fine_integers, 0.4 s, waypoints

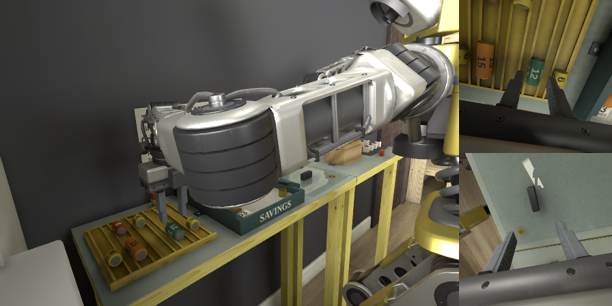R 336 -127 914, 0 0 -100, 100 -10 0, 61. L 399 402 867, 8 -1 -100, -11 -99 0, 35. Base. Camera -47 671 1125, 68 -69 -25, -72 -69 -5
33577,-12670,91405,-23236,-21085,25,6100,39862,40233,86651,31304,-1676,1321,3531,0,0,0

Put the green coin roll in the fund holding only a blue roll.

33585,-12664,91402,-23236,-21085,27,6100,39917,40267,83321,31299,-1663,1288,3531,-18,1,-1
